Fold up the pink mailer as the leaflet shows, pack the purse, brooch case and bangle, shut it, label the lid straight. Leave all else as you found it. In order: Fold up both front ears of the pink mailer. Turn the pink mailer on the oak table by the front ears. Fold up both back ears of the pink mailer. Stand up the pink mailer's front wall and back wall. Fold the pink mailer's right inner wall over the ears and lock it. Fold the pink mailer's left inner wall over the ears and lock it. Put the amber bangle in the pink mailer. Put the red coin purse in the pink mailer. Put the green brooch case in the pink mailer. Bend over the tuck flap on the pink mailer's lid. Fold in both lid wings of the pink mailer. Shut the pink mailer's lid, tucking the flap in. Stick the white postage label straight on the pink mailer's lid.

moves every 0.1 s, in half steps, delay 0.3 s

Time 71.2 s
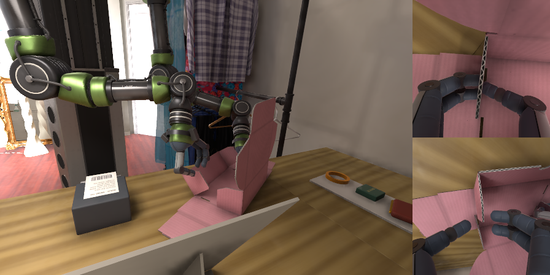C519 R498573381536593504545479587028t500477629i512522631m488522631e400513380 L549593421541589483449507414000t500507629i512493629m488493629e456514467

hold
hold
R500500500t500501500i500499500
R502514498t500505500i500495500m500495500 Lt500490495i500509496m500514488
R506528494
R510540490t500502499i500499500m500499500
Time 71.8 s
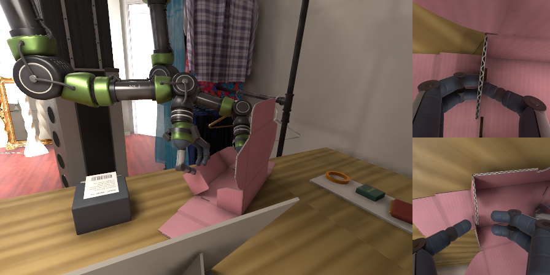C519 R498573383536593502545480587028t500477630i512522630m488522630e401513381 L549593421541590484449508414000t500507629i512493629m488493629e457514467

R511544487t500506497i500496499m500496499
R511546487t500501500i500499500m500499500
R512544489
R508532494
hold
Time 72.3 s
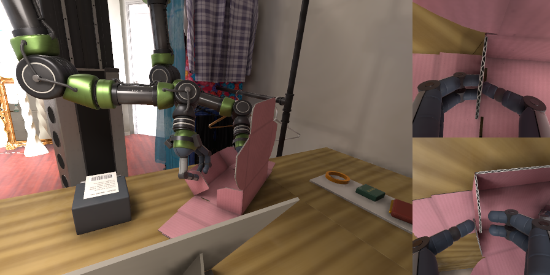C519 R500579381536593502545480587017t500483628i512517630m488517630e403512381 L549593420541590484449508414000t500507629i512493629m488493629e457514467

hold
Rt500504500i500496500m500496500
Rt500505500
Rt500505500i500495500m500495500
Rt500505500i500495500m500495500
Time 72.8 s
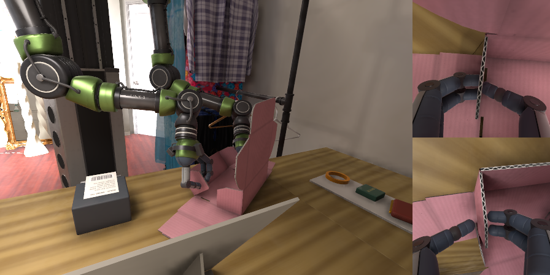C519 R501584380536593502545480587017t500482629i512517630m488517630e405512381 L549593421541590484449508414000t500507629i512493629m488493629e457514467

Rt500505500i500495500m500496500
Rt500505500i500495500m500495500 Lt500489494i500509497m500514489
Rt500505500i500495500m500495500
Rt500500499i500501500m500495500
Rt500503498i500498499m500498499
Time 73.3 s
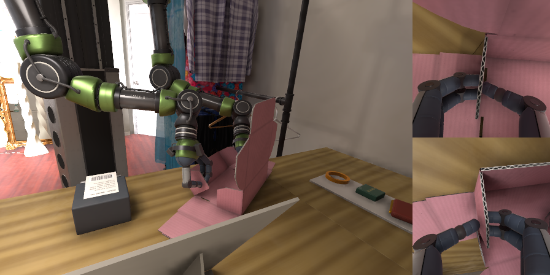C519 R501585380536593502545480587003t500490630i512510630m488510630e405512381 L549593421541590484449508414000t500507629i512493629m488493629e457514467

Rt500509493i500493496m500495496
Rt500515489i500489493m500491493
Rt500515488i500489493m500490493
Rt500514490
Ri500489494m500490494
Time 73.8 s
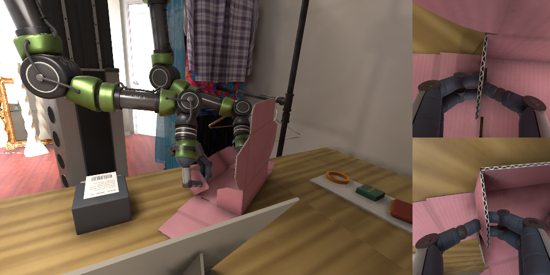C519 R501585380536593502545480587000t500492629i512508630m488507630e405512381 L549593420541590484449508414000t500507628i512493629m488493629e457514467

Rt500513491
hold
R498500500
hold
R500502500502498502500
R502502498509498514500
R508504494515500525500
R512508491522500537500
R518510489524500539500
R520514489522500533500
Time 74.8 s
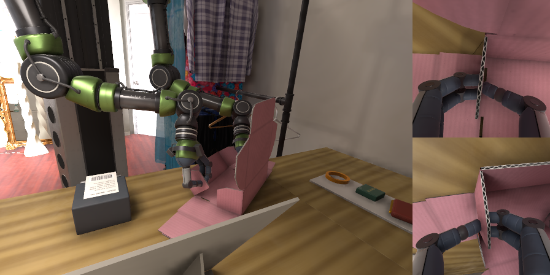C519 R501585380535594504545480587000t500493628i512508630m488507629e406512381 L549593420541590484449508414000t500507628i512493629m488493629e457514467

R519518487515500523500
R519522487509500514500
R517526487
R518528489 L498506500496500496500
R516530489t500512492m500489493 L498506500494500490500
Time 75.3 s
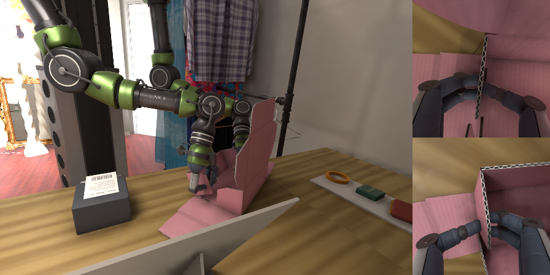C519 R504587379513598516549479584000t500493628i512508629m488507629e422507380 L549593420541590484449508414000t500507628i512493629m488493629e457514467

R510524492 L498506500489500486500
L498506500489500484500
L498506500489500482500
Rt500511494m500488492 L498506500489500480500
L498506500489500480500
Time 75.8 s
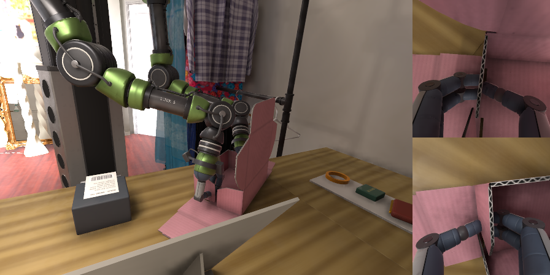C519 R507592377510598518550479584000t500494627i512508629m488508630e430504379 L549593420544588481449507414000t500507628i512493629m488493629e455514468

L498506500489500482500t500489493i500509495m500513491
L498506500491500486500
hold
hold
Rt500510495m500487491
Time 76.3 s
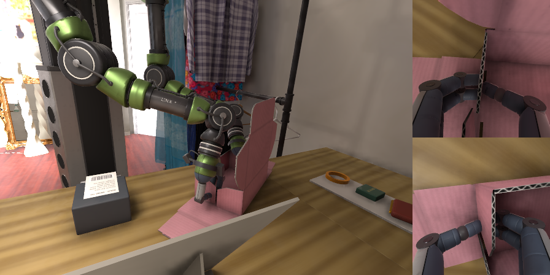C519 R507593376510598518550479584000t500494627i512508629m488508630e430503379 L549593420555580475450507414000t500507629i512493630m488493628e451514469

Li500510493m500513492
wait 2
R500504500 L498506500498500498500
R500506500 L498506500496500496500
R500508500 L498506500496500494500
Rt500510495m500487489 L498506500496500492500m500512493
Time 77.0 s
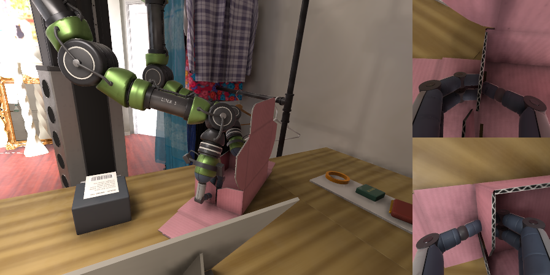C519 R507593376510598518550479584000t500494627i512508629m488508630e430503379 L549593420558577473450507414000t500507628i512493630m488493628e449514469

hold
hold
hold
hold
hold
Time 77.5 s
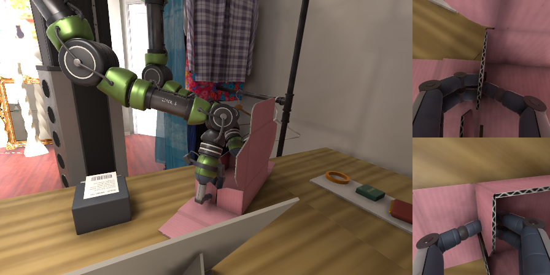C519 R508593376510598518550479584000t500494627i512508629m488508630e431503379 L550593420561574472450507414000t500507628i512493630m488493628e448514469

L498506500507500512500i500511492m500511494
L498506500513500523500
L498506500509502528500
L500506502501502524500
Rt500509496m500486488 L500506504495504518500
L500506504491504514500
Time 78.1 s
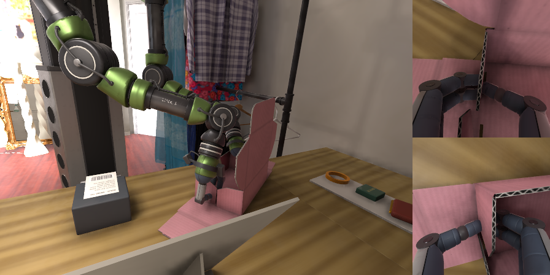C519 R508593376510598518550479584000t500494627i512508629m488508630e431503379 L549593420557578473450507414000t500507628i512493630m488493628e450514469

L498506502492504510500
L498506502
hold
hold
hold
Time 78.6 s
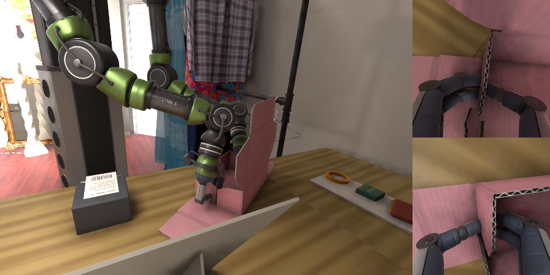C519 R508593376510598518550479584000t500494627i512508629m488507630e431503379 L549593420547583471448500415000t500507628i512493629m488492629e454514468

L498506500500500508500
L498506502501502512500
L498506502499504512500
L498506502492506508500
L498506500490506502500
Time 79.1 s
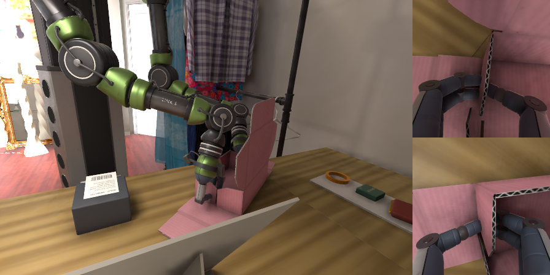C519 R508593376510598518550479584000t500494627i512508629m488507630e431503379 L549593420545584470447498415000t500507628i512493629m488492629e455514468

Rt500509497m500485487 L498506500490504494500
L496506500490502490500t500487492m500512493
L498506500489500488500
L498506500489500486500
L498506502489500486500
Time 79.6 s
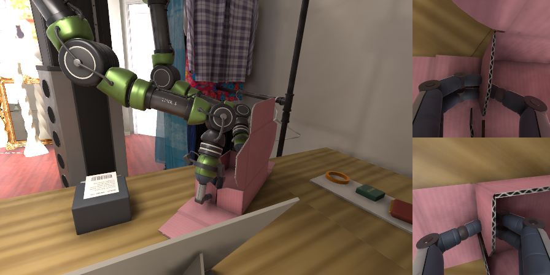C519 R508593376510598518550479584000t500494627i512508629m488507630e431503379 L549593421543583465444494417000t500508629i512493629m488492629e458514467

R498506500
hold
L498506500
Lt500487491m500511495
hold
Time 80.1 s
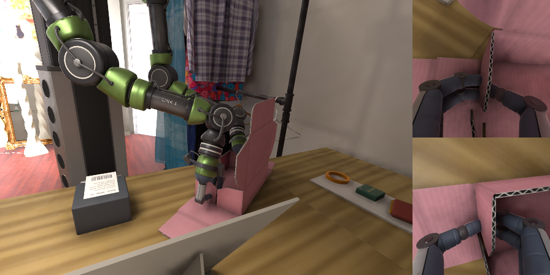C519 R508593376510598518550479584000t500494628i512508629m488507630e431503379 L550593421549578460444494418000t500508629i512494629m488492628e455514468

hold
Rt500508497m500485486 L498506500496500496500
Rt500506498i500492496m500489491 L498508500494500494500
Rt500502499i500497499m500496497
Rt500499500i500501500m500501500 L498508500496500496500
Rt500498500i500502500m500502500
Rt500497501i500503500m500503500
Rt500496500i500503500m500504500 Lm500510496
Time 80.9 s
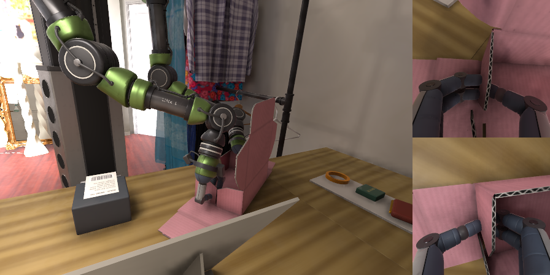C519 R508593376510598518550479584000t500494627i512508629m488508630e431503379 L550593420551576459443494418000t500508629i512494629m488492628e454514468

R498500500t500485501i500512500m500512500
Rt500485501i500512501m500512500
Rt500489501i500509501
hold
hold
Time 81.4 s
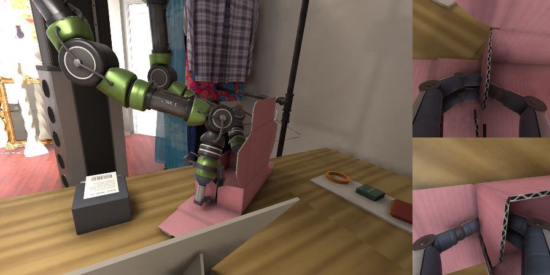C519 R508594376510598518550479584010t500487628i512514630m488514630e431503379 L550593421551575459443494418000t500508629i512493629m488492628e454514468

hold
R498494500
R498470500
R498442500
R500420500 Lt500486490i500511492m500509497
R496412494t500495500i500505500m500504500
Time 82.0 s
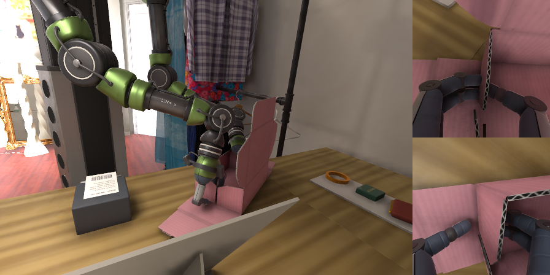C519 R508593376510598518550479584029t500476629i512522630m488523630e430503379 L550593421551575459443494418000t500508629i512493629m488492628e454514468

R480422467504500496500t500493500i500507500m500506500
R463440432510500490500i500506500
R450476404517498481500i500503500
R445506390523498473500
R443528386527498469500
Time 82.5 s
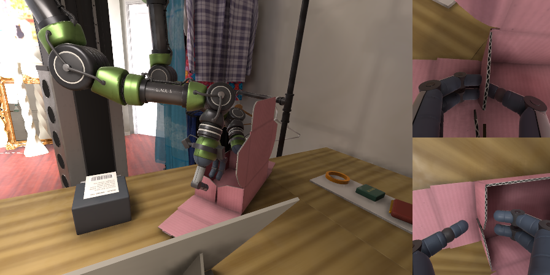C519 R507579374512598519550478584039t500471629i512527631m488527630e425506379 L550593421551575459443494418000t500508629i512493629m488492629e454514468

R443538386527498467500
R443544390525498467500
R446546402521498467500
R459536430515500475500
hold
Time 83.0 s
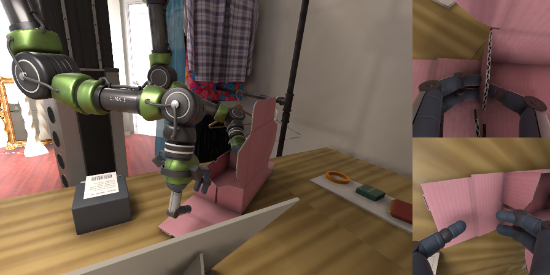C519 R497581353528590535543456579042t500469629i512529631m488529630e409511373 L550593421551575459444494418000t500508629i512493629m488492629e454514468

hold
hold
R498502500
hold
R498502500
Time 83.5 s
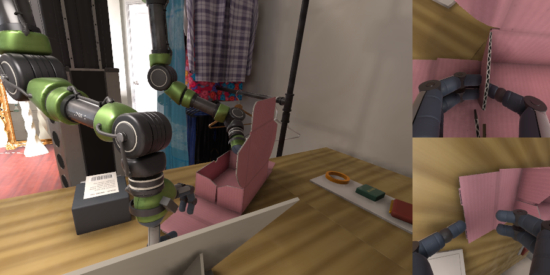C519 R491586342539582542536444575042t500469629i512529631m488529630e402512371 L550593421551575459444494418000t500508629i512493629m488492629e454514468

R498510500
R500518500
R502524504
R506524508
R509518514
R511510516 Lm500509498
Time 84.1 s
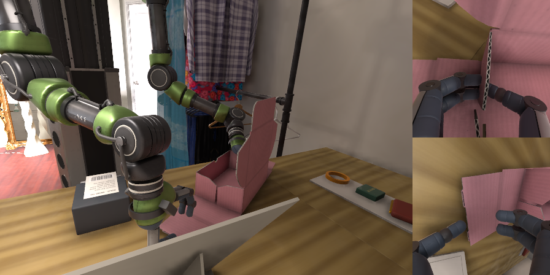C519 R491588342539582542536444575042t500469629i512529631m488529630e402512371 L550593421551575459444494418000t500508629i512493629m488492629e454514468

R511504520
R509502520
R507500514
Rt500502500
hold
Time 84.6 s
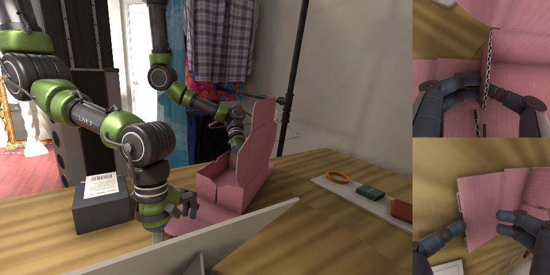C519 R493591344539582542536444575043t500469629i512529631m488529630e403512371 L550593420551575459444494418000t500508629i512493629m488492630e454514468

Rt500504500
Rt500505500
Rt500506500
R502498506t500507499
R502494508t500507499 Lm500510495
R504488508t500507499
R504484510
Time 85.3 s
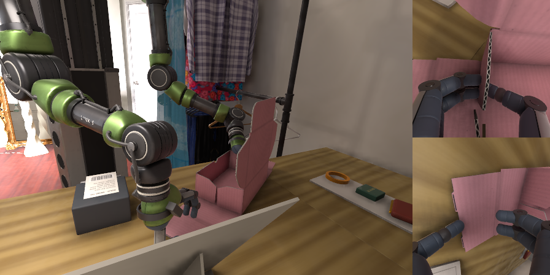C519 R493591345539582542536445575045t500467630i512529631m488529630e403512371 L550593420551575459444494418000t500507628i512493629m488492630e454514468

R506480510t500507498
R507474514
R511470516
R511466520
R513464521
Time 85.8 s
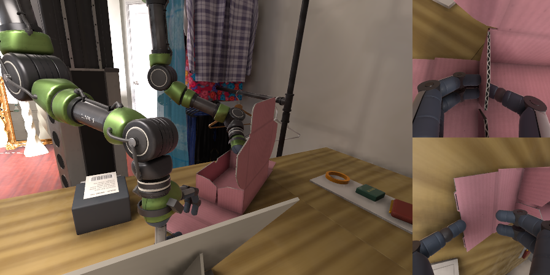C519 R493589346539582542536445575043t500469630i512529631m488529630e403512371 L550593421552575459444494418000t500507628i512492629m488492630e454514468

R517460529
R522458535504498498500
R526460543508498496500
R528464549512498493500
R530470553516498491500t500502501
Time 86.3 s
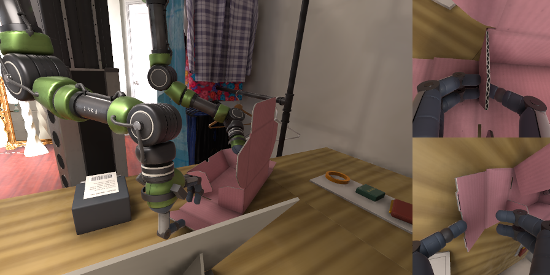C519 R495583348538583541537445575041t500471629i512529631m488529630e402512372 L550593421552575459444494417000t500507628i512492629m488492630e454514468

R531478557518496489500t500499502
R531490557521496487500t500496503
R530502555521496487500t500494504
R528518551521496487500t500493504
R524534547521496487500t500491505
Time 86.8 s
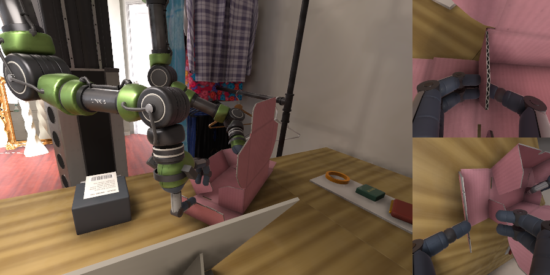C519 R500575357541579547534440572035t500477627i512529631m488529630e403512373 L550593421552575459444493417000t500507628i512492629m488492630e454514468

R516550535519496487500t500488505
R509556522518498489500t500488504
R504540510
R500524506t500496501
Rt500498500
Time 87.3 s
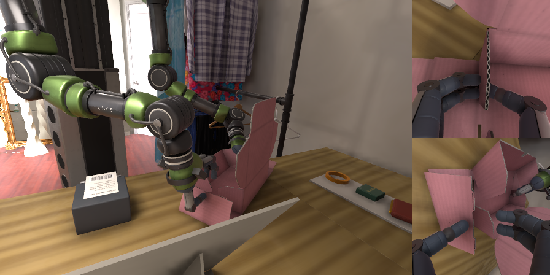C519 R506578366545568558527428564041t500471630i512529631m488529630e405512373 L550593421552575459444493417000t500507628i512492629m488492630e454514468

hold
Rt500499499
Rt500500499
Rt500501499
R500500506
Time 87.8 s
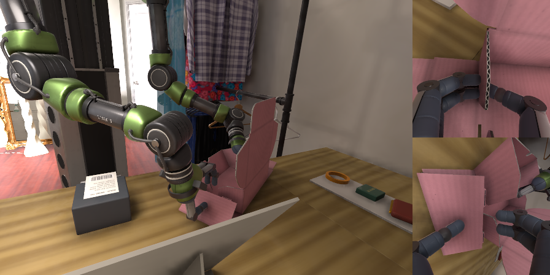C519 R506583368547564561524424561045t500467631i512529631m488529630e406512372 L550593421552575459444493417000t500507628i512492629m488492630e454514468

R498502506500502500500t500502500
R492514496
R483528481496502502500t500502500
R474532465488502507500t500501500
R472532459481504513500
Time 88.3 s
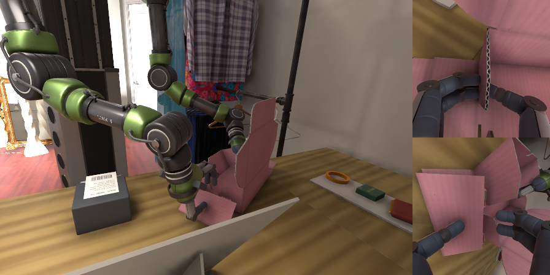C519 R506583368547564561524424561044t500468630i512529631m488529630e406512372 L550593421552575459444493417000t500507628i512492629m488492630e454514468

R476534465473506517500t500499501
R483538475471506519500
R494530490477504515500
R502518502 Lt500487491m500511494
R509506512
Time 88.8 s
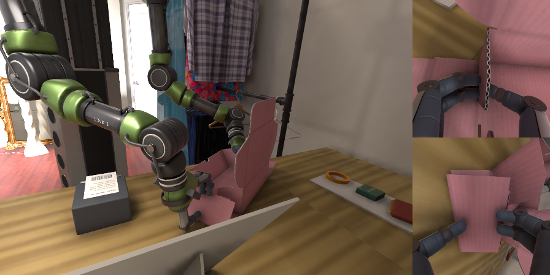C519 R502589362544571554530431566042t500470629i512529630m488529630e405512372 L550593421552575459444494417000t500507628i512492629m488492630e454514468

R509504516
R509504514
hold
Rt500497501i500502502
R500502506
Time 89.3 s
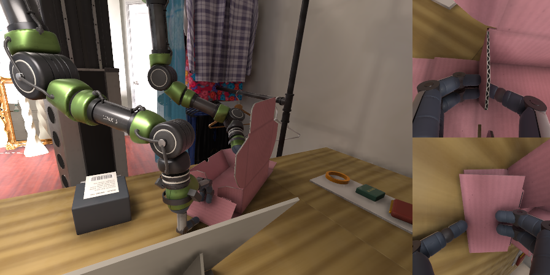C519 R502593362540579546535441572040t500471629i512528630m488529630e407511373 L550593421552575459444494417000t500507628i512492629m488492630e454514468

R500498506502500498500
R500494506506500496500i500502501
R500490504508498494500t500497501i500502501
R500488504508498494500t500498501i500502501
R500486504508498494500i500502501
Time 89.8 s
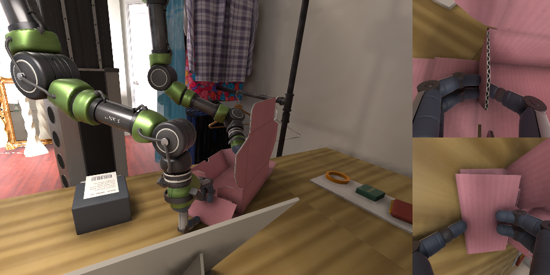C519 R503593362540580545535441573041t500471629i512528631m488529630e408511373 L550593421552575459444494417000t500507628i512492629m488492630e454514468

R500484502508500494500i500502501
R500480502510498494500t500499500i500501500
R502476504514498491500t500503499i500497499m500498500
R502472504516498489500t500505498m500497499
R502470506518498489500i500497499
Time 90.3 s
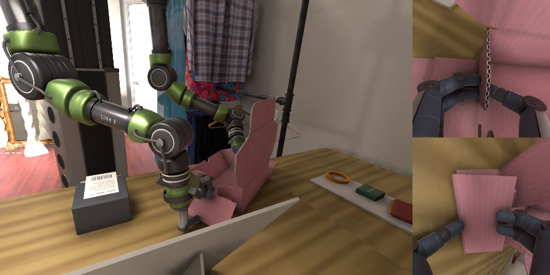C519 R503590363542576549533436570045t500467630i512529631m488529630e406512373 L550593421552575459444494417000t500507628i512492629m488492630e454514468

R507464514523496485500
R511458522527494481500i500498500m500499500
R522454533525496483500t500505499m500499500
R528454545
R537460556508498494500
